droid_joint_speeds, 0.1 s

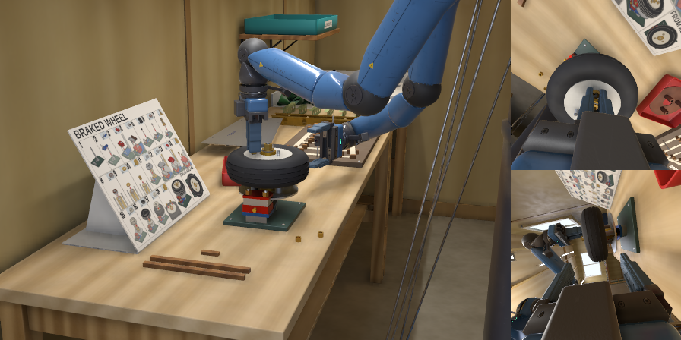R joints 47 1 63 80 -110 -27, 389 -243 129, 41 91 0, 0 0 -100, 88. L joints -30 24 83 0 -107 57, 510 -34 179, 0 0 -100, 44 -90 0, 12. Torso joints 817. Camera 178 1456 556, 21 -94 -28, -98 -21 -1

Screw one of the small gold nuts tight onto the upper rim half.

[0.00, 0.01, -0.02, 0.00, 0.01, 0.00, 0.07, -0.01, 0.03, -0.04, -0.03, 0.00, -2.01, 1.00, 0.000]
